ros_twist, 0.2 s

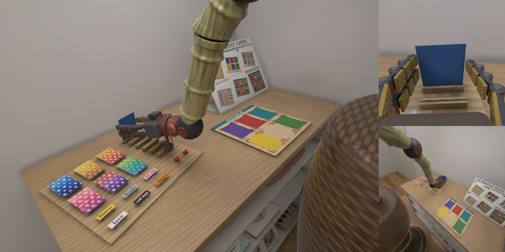R 813 41 73, 96 16 -25, 16 -99 0, 80. Base. Camera 119 435 489, 61 -62 -49, -73 -68 -5

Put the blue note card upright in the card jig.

twist: {linear: {x: 0.000, y: 0.000, z: 0.000}, angular: {x: 0.00, y: 0.00, z: 0.00}}
gripper: {position: 0.074}
cmd_vel: {linear: {x: 0.000, y: 0.000}, angular: {z: 0.00}}
